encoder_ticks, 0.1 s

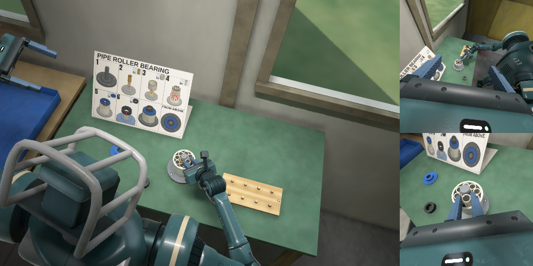R joints 6 42 -22 123 -131 50 -7, 453 -140 118, 59 58 -56, 70 -72 -1, 20. L joints 81 67 -26 95 -41 92 -31, 370 264 563, 15 -91 -40, -99 -13 -8, 110. Torso joints 474. Base. Camera -162 -266 1262, 55 9 -83, 26 -96 7
2112,2525,1800,3449,562,2619,1967,20,2971,2808,1754,3131,1583,3091,1690,110,474,0,0,2048

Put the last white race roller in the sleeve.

2101,2520,1793,3432,556,2599,1952,14,2971,2808,1754,3131,1584,3091,1690,110,474,0,0,2048
